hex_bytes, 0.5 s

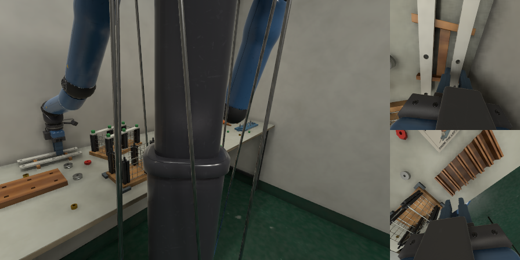R -38 274 884, 0 100 1, 94 0 33, 19. L -663 411 820, -8 99 7, -76 -10 64, 24. Base. Camera 439, 2 30 95, 100 -7 0

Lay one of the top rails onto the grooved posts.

800800800800800800CBF7EC867323800800800FEA800800800
